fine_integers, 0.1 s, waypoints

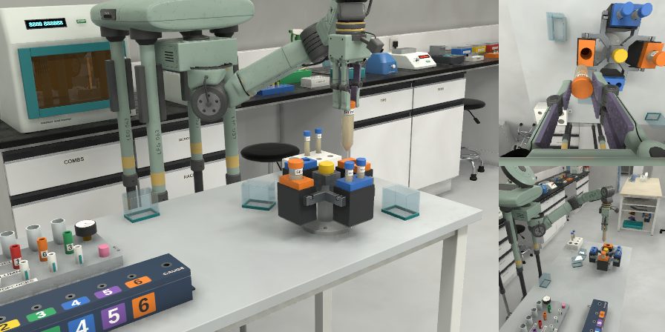R 744 49 1068, -2 -1 -100, 5 -100 1, 30. Base. Camera 1645 -842 1302, -79 54 -29, 57 82 -4
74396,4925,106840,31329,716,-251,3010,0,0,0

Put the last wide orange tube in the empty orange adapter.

77292,4028,106013,31445,33,6,1867,-1,-41,0
